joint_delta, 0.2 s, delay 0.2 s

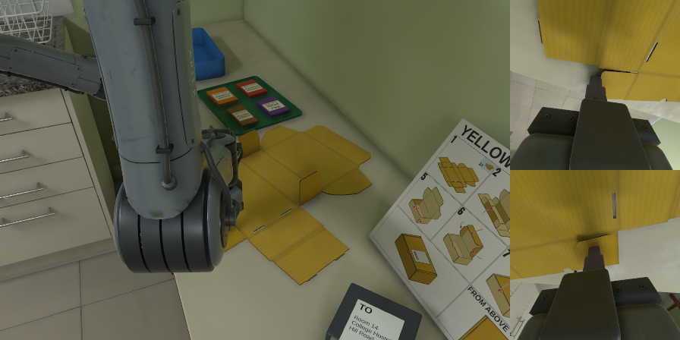R joints -11 16 -49 89 -6 -70 56, 200 -61 821, 0 -1 -100, 2 -100 1, 0. L joints -30 7 -3 95 -28 -60 32, 196 207 816, 0 -15 -99, 2 -99 15, 0. Torso joints 671. Base. Camera -103 -579 1461, 47 62 -63, 79 -61 -1

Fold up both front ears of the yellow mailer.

R501498500486499514499501 L555452694417099622628501 T499 B500500500
